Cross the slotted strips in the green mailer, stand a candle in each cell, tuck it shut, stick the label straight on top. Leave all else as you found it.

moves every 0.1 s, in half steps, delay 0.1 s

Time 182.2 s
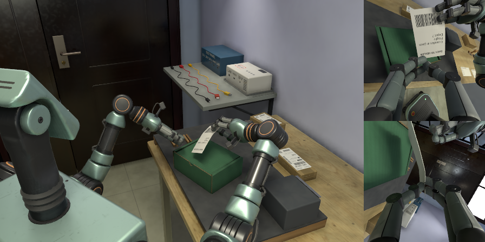C528 R525632482440531574450413496000t500493644i512506647m488506646e522650379 L492640479581557490521456413000t500505645i512496647m488496646e411666444

R484518505509498498500t500509496m500490495
R481520505510498497500
R482518503509496498500
R490516500509498498500
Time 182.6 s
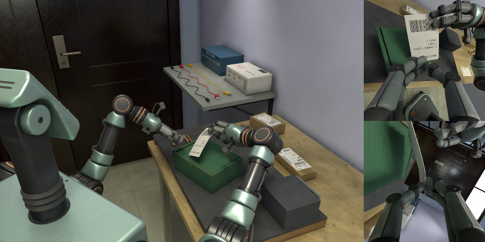C528 R522636483439527575449414489000t500493645i512506647m488505646e519654378 L492640479581557490521456413000t500505645i512496647m488496646e411666444

R499514498507498499500
R505514496504498499500
R510512497504496499500 L500500497
R514514499503494498500 L503502498
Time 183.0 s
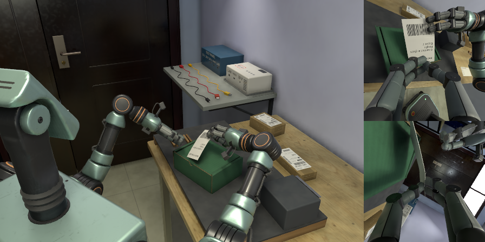C528 R522639483438525575449415486000t500493645i512506647m488505646e519655377 L492640479581557490521456413000t500505645i512496647m488496646e411666444

R517518502503492498500 L509504498
R518520504505492496500 L516508498
R518524504504494495500 L522512496
R515522503502498493500 L524514494499500498500
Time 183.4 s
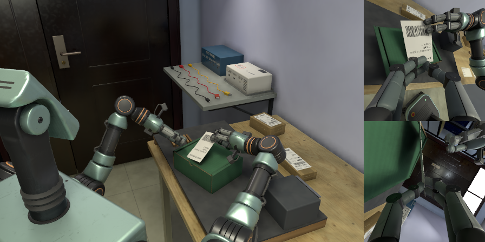C528 R526644485435524572448417480000t500493645i512506647m488505646e523651378 L495642479581557490521456413000t500505645i512496647m488496646e414667442

R511524501501502492500 L522514496
R507522499500504490500 L522514496
R506522498497506487500 L523514497
R503520498498508484500 L526516495
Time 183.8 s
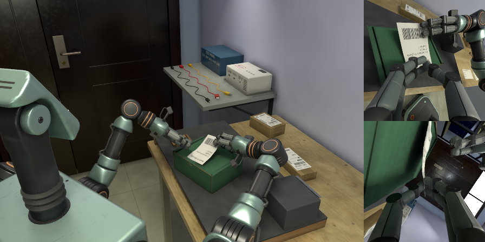C528 R529649485438528573442421482000t500493645i512506647m488505646e523652377 L500646479582557490521455413000t500505645i512496647m488496646e417668440

R502520499497510482500 L526516495
R498516497495514484500 L528518494
R498512497496516485500 L526516495
R496510495497516487500 L521514494
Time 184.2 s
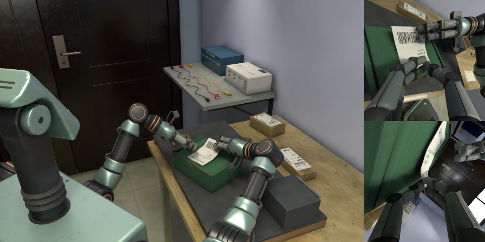C528 R529653485447536577433427488000t500493645i512506647m488505646e520655376 L505649479582557490521455413000t500505645i512496647m488496646e421669437

R496508495496514488500 L516510495
R498504494497510492500
R498500497499506496500 L503500498
hold
